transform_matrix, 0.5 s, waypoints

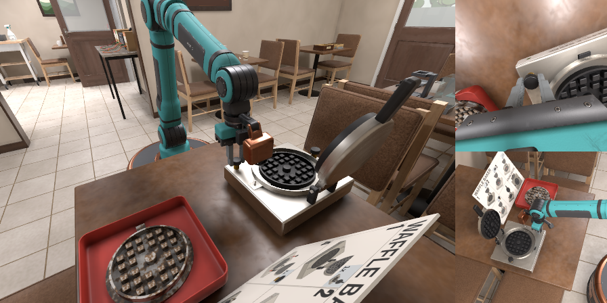R 714 32 841, 0 0 -100, 7 100 0, 28. Camera 1151 -236 1200, -74 40 -54, 49 87 -2
matrix: -0.997 0.072 -0.002 0.714 0.072 0.997 0.004 0.032 0.003 0.004 -1.000 0.841; gripper: 0.028

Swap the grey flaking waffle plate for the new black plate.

matrix: -0.998 0.068 0.000 0.717 0.068 0.998 -0.002 0.033 0.000 -0.002 -1.000 0.866; gripper: 0.020
